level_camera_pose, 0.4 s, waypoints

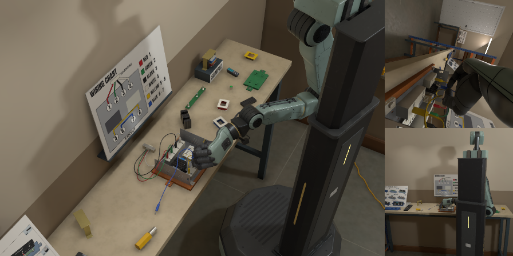R -1 1385 1153, -90 42 8, -12 -8 -99, 0, tips 22 43 128, 25 65 131, 8 53 80, -13 50 71. Base. Camera 1472, 0 73 69, 100 0 0
R500846538410542508488492401000t500500500i500500500m500500500r500500500 B500500500

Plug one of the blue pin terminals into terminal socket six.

R500850538410542508488492401000t500504498i500497499m500499501r500500501
